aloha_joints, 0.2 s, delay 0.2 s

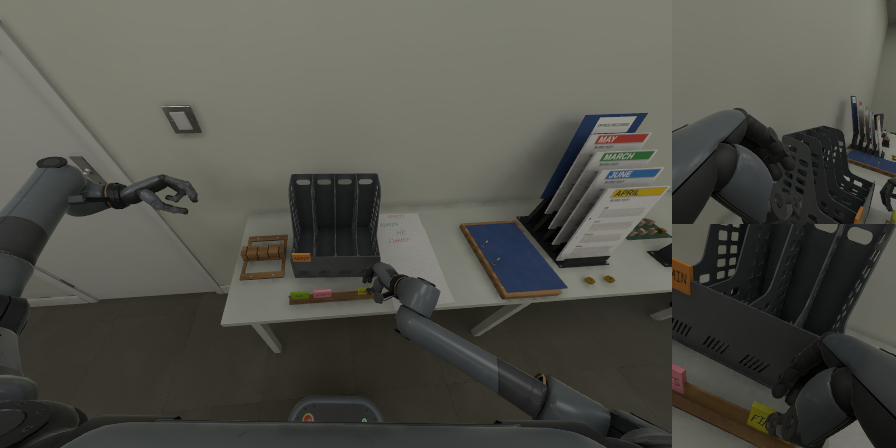R joints 1 46 -49 114 1 -39 70, 466 -100 80, 5 35 -94, 99 8 8, 16, tips 17 30 124, 25 61 124, 6 64 124, -13 40 66. L joints 32 66 -16 53 142 -87 -40, 569 406 331, -16 -80 -57, -81 44 -39, 22, tips 16 -27 123, 25 -66 124, 6 -66 125, -13 -40 66. Torso joints 748. Base. Head 1 48. Camera 129 1 741, 67 1 -74, 1 -100 0
[0.564, 1.145, -0.273, 0.927, 2.483, -1.514, -0.692, 0.23, 0.016, -0.027, 0.123, 0.025, -0.066, 0.124, 0.006, -0.066, 0.125, -0.013, -0.040, 0.066, 0.023, 0.798, -0.859, 1.983, 0.019, -0.679, 1.217, 0.17, 0.017, 0.030, 0.124, 0.025, 0.061, 0.124, 0.006, 0.064, 0.124, -0.013, 0.040, 0.066, 0.748, 0.000, 0.000, 0.000, 0.010, 0.836]

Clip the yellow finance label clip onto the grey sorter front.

[0.564, 1.145, -0.273, 0.927, 2.484, -1.514, -0.692, 0.23, 0.016, -0.027, 0.123, 0.025, -0.066, 0.124, 0.006, -0.066, 0.125, -0.013, -0.040, 0.067, 0.008, 0.755, -0.863, 1.907, -0.019, -0.628, 1.213, 0.04, 0.017, 0.037, 0.124, 0.024, 0.054, 0.125, 0.006, 0.058, 0.124, -0.013, 0.041, 0.066, 0.748, 0.000, 0.000, 0.000, 0.010, 0.836]
